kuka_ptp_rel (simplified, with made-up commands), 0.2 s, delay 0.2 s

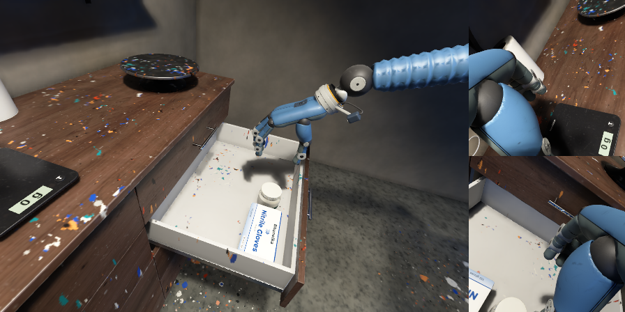R joints 78 59 75 97 -94 -30 -8, 666 -321 797, 0 0 -100, 71 71 0, 106, tips 26 9 198, 37 141 200, 7 141 199, -22 141 193. L joints 160 13 -8 124 10 1 -25, 619 369 1115, 0 0 -100, -100 0 0, 154, tips 27 17 196, 37 -167 198, 7 -168 200, -22 -169 194. Torso joints 317. Camera 247 130 1235, 66 -42 -62, -46 -88 11

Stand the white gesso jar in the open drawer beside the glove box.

R: GRIP(106.2)
